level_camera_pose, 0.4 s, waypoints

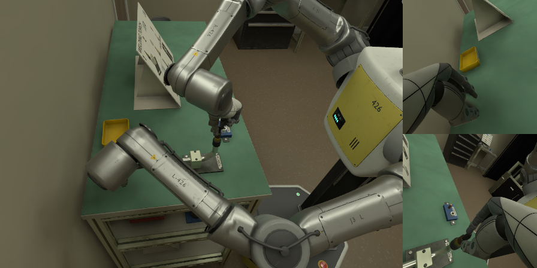R 92 511 492, -1 100 0, 59 0 81, 6, tips 16 34 134, 17 67 135, 7 47 80, -11 44 71. L -181 612 375, 0 100 0, 46 0 -89, 17, tips 16 -32 134, 27 -65 135, 6 -66 135, -11 -47 60. Base. Camera 688, 6 74 67, 100 -8 0
R523628373499600500559500581006t500500500i500500500m500500500r500500500 L455653344500600500546500411017t500500500i500500500m500500500r500500500 B500500500

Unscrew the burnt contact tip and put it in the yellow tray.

R523628373500600500598500518000t500504500i500495500m500500499r500500499 L455653344501600500546500411002t496484495i498509497m501506498r500501500
